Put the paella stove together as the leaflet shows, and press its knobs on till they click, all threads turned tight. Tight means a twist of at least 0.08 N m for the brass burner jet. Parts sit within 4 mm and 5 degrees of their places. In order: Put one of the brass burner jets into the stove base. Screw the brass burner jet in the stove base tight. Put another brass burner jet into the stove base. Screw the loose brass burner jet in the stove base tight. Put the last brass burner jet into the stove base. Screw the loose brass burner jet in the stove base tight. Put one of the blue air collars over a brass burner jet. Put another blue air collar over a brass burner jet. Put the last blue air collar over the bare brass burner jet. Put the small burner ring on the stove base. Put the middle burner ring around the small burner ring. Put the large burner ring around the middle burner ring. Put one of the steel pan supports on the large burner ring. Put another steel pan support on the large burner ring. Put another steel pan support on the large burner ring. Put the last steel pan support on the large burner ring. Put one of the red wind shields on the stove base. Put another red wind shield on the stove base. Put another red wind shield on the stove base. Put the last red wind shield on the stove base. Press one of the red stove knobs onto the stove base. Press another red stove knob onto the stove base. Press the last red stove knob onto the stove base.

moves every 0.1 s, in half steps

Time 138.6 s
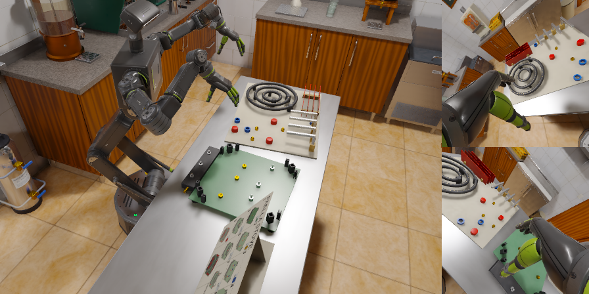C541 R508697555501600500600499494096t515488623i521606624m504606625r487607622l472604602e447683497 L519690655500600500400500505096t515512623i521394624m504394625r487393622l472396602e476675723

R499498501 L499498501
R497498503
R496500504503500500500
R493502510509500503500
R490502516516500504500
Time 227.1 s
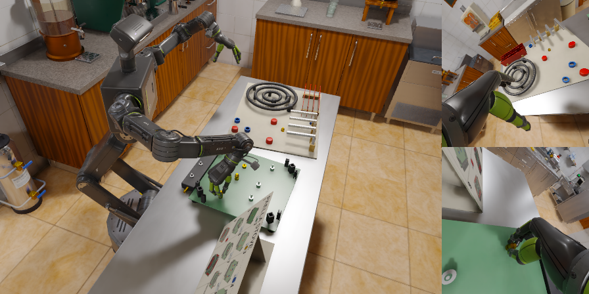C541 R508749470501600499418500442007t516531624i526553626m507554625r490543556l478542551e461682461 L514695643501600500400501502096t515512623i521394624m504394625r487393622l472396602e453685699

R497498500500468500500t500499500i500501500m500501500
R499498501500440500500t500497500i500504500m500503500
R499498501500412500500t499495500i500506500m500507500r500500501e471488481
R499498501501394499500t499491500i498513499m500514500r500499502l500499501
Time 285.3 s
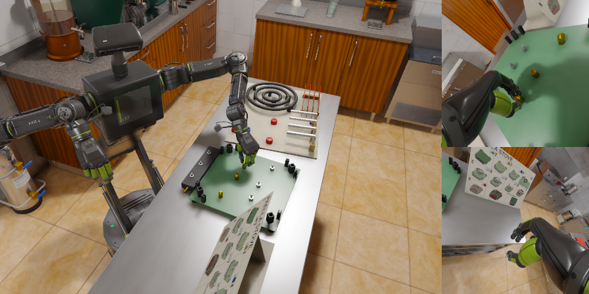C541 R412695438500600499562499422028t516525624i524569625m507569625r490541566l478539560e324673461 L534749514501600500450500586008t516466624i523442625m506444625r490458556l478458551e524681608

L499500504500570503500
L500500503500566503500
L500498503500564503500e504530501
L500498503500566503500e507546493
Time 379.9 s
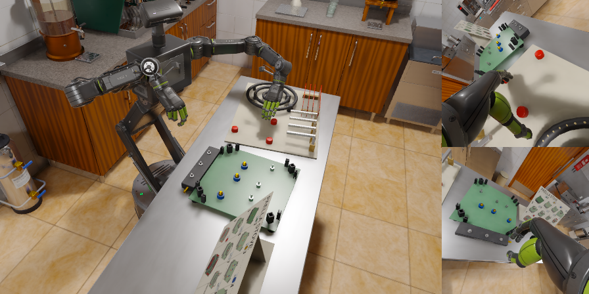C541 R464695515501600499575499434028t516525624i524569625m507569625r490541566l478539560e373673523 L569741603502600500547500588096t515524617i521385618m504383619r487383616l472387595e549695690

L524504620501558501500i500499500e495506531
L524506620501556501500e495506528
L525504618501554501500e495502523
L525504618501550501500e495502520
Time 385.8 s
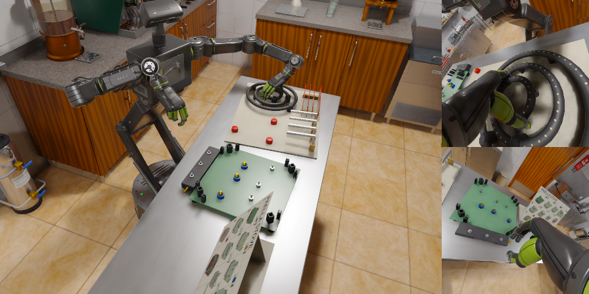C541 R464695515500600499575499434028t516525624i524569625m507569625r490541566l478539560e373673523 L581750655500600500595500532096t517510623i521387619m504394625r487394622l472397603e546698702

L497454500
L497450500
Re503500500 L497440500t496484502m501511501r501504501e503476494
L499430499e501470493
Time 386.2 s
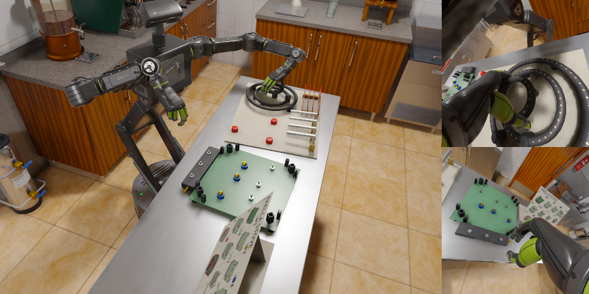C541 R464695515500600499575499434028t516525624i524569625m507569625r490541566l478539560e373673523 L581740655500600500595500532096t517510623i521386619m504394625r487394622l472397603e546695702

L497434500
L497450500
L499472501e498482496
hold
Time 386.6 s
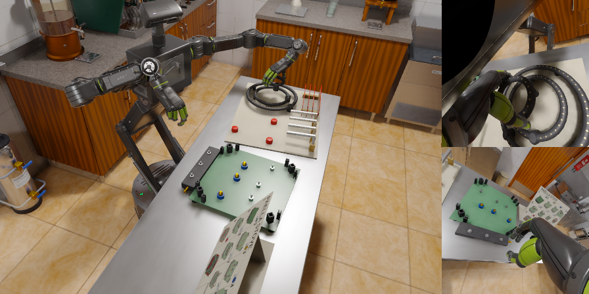C541 R464695515500600499575499434028t516525624i524569625m507569625r490541566l478539560e373673523 L581730655500600500595500532096t516510623i521387619m504394625r487394622l472397603e546690701

Lt496484502i500512505r502505501
hold
hold
B501496500
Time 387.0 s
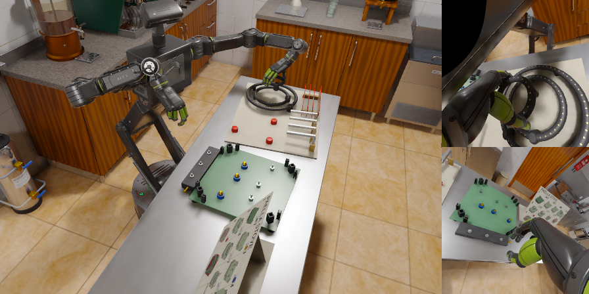C541 R464695515500600499575499434028t516525624i524569625m507569625r490541566l478539560e373673523 L581730655500600500595500532096t515511623i521386620m504394625r488394621l472397603e546690701

B504489500
B507481500
B510474500
Lt496485502r501505501 B512466500
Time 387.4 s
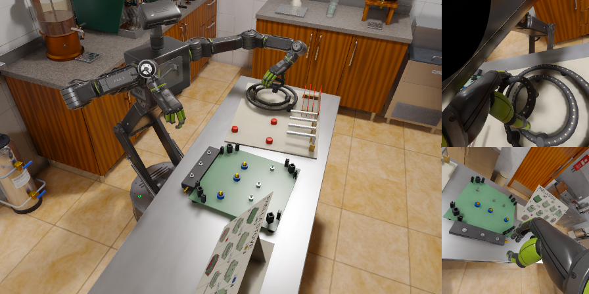C541 R461695508500600499575499434028t516525624i524569625m507569625r490541566l478539560e370674515 L578730648500600500595500532096t515511623i521386620m504394625r488394621l472397603e544690693

B514459500
B516453500
B519448500
B521443500
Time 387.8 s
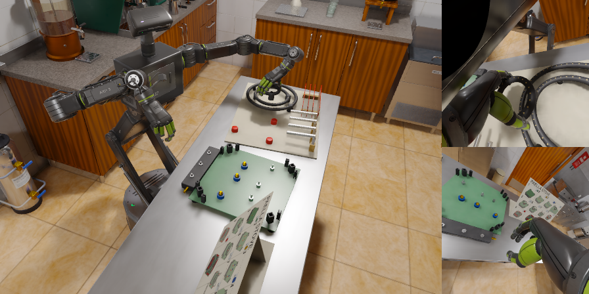C541 R453695489500600499575499434028t516525624i524569625m507569625r490541566l478539560e362674496 L570730629500600500595500532096t515511623i521387620m504395625r488395621l472397603e536690674

B522440500
B523436500
B524434500
B524433500
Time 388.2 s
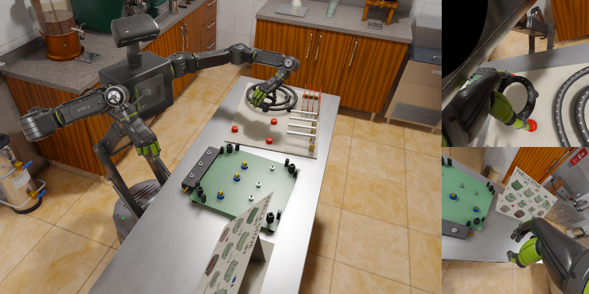C541 R443695461500600499575499434028t516525624i524569625m507569625r490541566l478539560e352673469 L560730602500600500595500532096t514511623i521387620m504395625r488395621l472397603e526690647

Lt498485502i499512504m500510502r501505501 B524433500
B523434500
B523435500
B522438500
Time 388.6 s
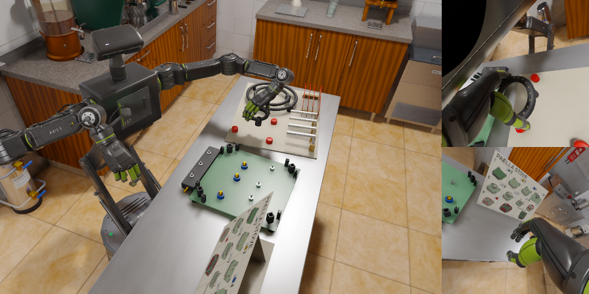C541 R432695433500600499575499434028t516525624i524569625m507569625r490541566l478539560e341673441 L549730573500600500595500532096t515511623i521387620m504394625r488395621l472397603e514690619

B521442500
B520445500
B518451500
Lt499486502 B515458500
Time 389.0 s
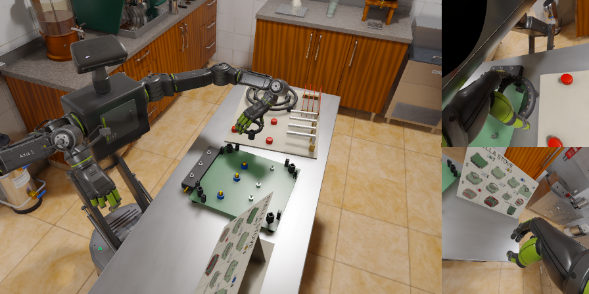C541 R422695409501600499575499434028t516525624i524569625m507569625r490541566l478539560e332673417 L540730549500600500595500532096t515511623i521387620m504394625r488395621l472397603e505690596

B513463500
B510470501
B508478500
B505486500
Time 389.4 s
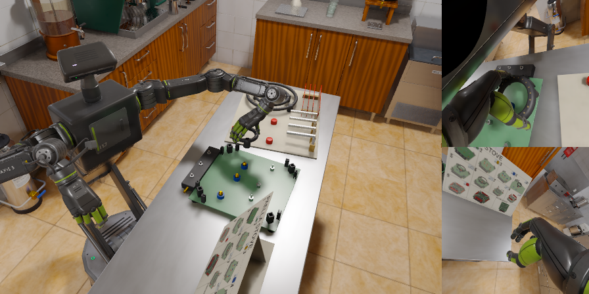C541 R417695396501600499575499434028t516525624i524569625m507569625r490541566l478539560e327673404 L534730536500600500595500532096t516511623i521387620m504395625r488395621l472397603e500690583

B502494500
L500498506
hold
hold
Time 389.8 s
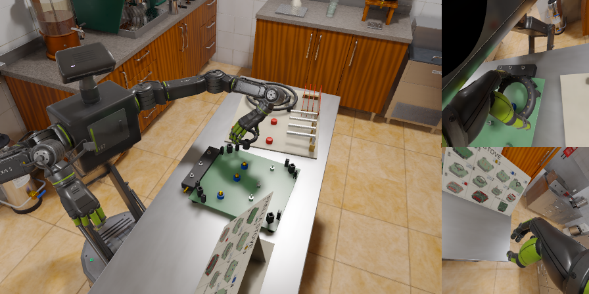C541 R417695395500600499575499434028t516525624i524569625m507569625r490541566l478539560e326673402 L534730536500600500595500532096t516511623i521387620m504395625r488395621l472397603e499690581

hold
hold
hold
hold
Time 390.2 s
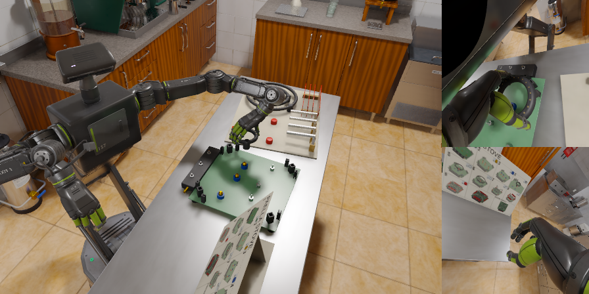C541 R417695395500600499575499434028t516525624i524569625m507569625r490541566l478539560e326673402 L534730535500600500595500532096t516511623i521387620m504395625r488395621l472397603e499690581

hold
L498496493500486500500t497486502m500511501r500505502
L498496482500468500500
L498496473500452500500r501506502
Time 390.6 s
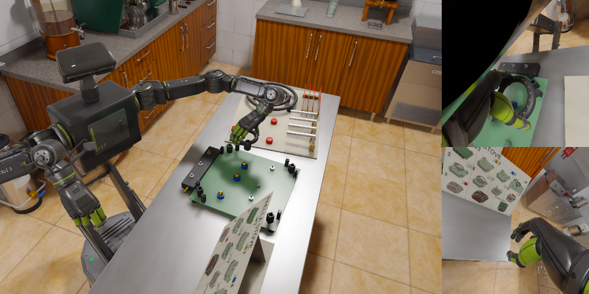C541 R417695395500600499575499434028t516525624i524569625m507569625r490541566l478539560e326673402 L534730533500600500590500543096t516511623i521387620m504395625r487395622l472397603e499690582

L498494470499440499500
L499494469499432499500
L498496470500428500500
L498496470499428501500
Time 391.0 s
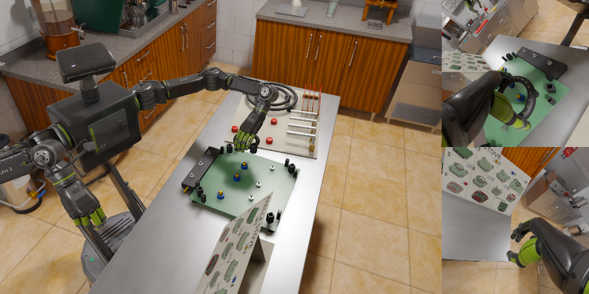C541 R417695395500600499575499434028t516525624i524569625m507569625r490541566l478539560e326673402 L535730527500600501560500580096t516511623i521387620m504395625r487395622l472397603e496692590

L498496470499426499500e475496546
L499496472499426499500
L498494473499426499500
R497498500 L497494475499428499500
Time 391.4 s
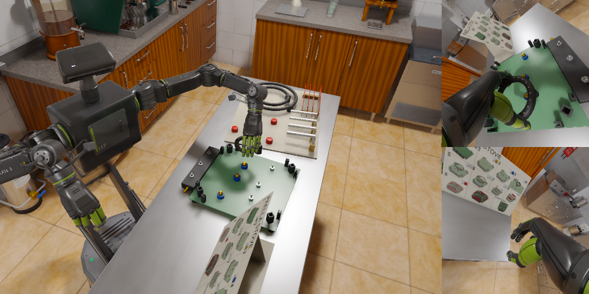C541 R417695395500600499575499434028t516525624i524569625m507569625r490541566l478539560e326674402 L535730521500600500510500600096t516511623i521387620m504395625r487395622l472397603e491692599

L499496475499428499500
L499496475499428499500
L498496476499428499500t496485502m501510502
L498496476499426499500
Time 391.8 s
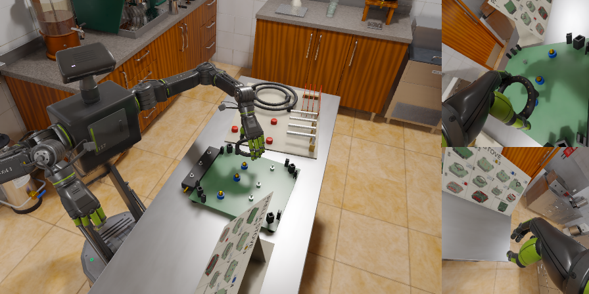C541 R417695395500600499575499434028t516525624i524569625m507569625r490541566l478539560e326673402 L535730515501600500458500591096t516511623i521387620m504395625r487395622l472397603e489692602

L498496476500426500500
L498494473500426500500
L499496475499428499500e522482463
L499496475499426499500e527480449
